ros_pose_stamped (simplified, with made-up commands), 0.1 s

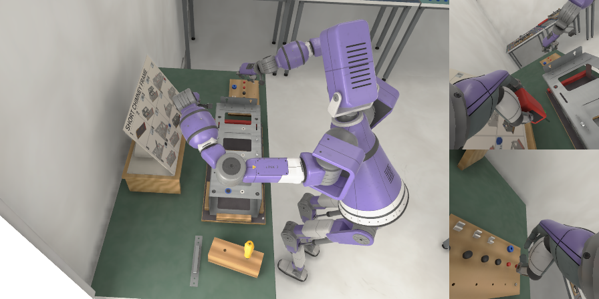R 644 -287 117, 16 -36 -92, 98 17 10, 7, tips 18 31 107, 18 63 108, 6 43 74, -10 40 66. L 627 159 249, 0 -12 -99, -58 81 -9, 35, tips 15 -20 124, 23 -71 125, 6 -71 125, -10 -43 55. Base. Camera 29 902 1211, 32 -53 -78, -83 -55 3
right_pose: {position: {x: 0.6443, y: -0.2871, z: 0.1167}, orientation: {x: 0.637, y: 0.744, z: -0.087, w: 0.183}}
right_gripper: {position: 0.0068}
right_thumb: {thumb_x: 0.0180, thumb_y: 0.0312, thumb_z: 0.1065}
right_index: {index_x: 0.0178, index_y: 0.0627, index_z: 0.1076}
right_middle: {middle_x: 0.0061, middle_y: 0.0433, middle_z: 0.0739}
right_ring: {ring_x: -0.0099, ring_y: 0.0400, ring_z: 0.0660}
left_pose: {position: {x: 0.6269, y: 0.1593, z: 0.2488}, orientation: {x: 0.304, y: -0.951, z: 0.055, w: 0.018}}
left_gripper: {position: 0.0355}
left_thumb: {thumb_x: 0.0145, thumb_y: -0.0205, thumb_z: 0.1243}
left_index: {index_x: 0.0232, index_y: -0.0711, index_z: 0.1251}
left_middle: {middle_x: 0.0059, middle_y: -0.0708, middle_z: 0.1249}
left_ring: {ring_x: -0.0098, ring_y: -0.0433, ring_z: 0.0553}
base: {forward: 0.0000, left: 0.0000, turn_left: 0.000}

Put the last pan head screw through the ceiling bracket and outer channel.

right_pose: {position: {x: 0.6498, y: -0.3300, z: 0.0911}, orientation: {x: 0.639, y: 0.742, z: -0.086, w: 0.186}}
right_thumb: {thumb_x: 0.0178, thumb_y: 0.0315, thumb_z: 0.1064}
right_index: {index_x: 0.0180, index_y: 0.0621, index_z: 0.1077}
right_middle: {middle_x: 0.0060, middle_y: 0.0433, middle_z: 0.0740}
right_ring: {ring_x: -0.0099, ring_y: 0.0400, ring_z: 0.0658}
left_pose: {position: {x: 0.6267, y: 0.1591, z: 0.2502}, orientation: {x: 0.304, y: -0.951, z: 0.055, w: 0.018}}
left_gripper: {position: 0.0201}
left_thumb: {thumb_x: 0.0187, thumb_y: -0.0624, thumb_z: 0.1074}
left_index: {index_x: 0.0212, index_y: -0.0502, index_z: 0.1183}
left_middle: {middle_x: 0.0053, middle_y: -0.0526, middle_z: 0.1178}
left_ring: {ring_x: -0.0098, ring_y: -0.0428, ring_z: 0.0557}
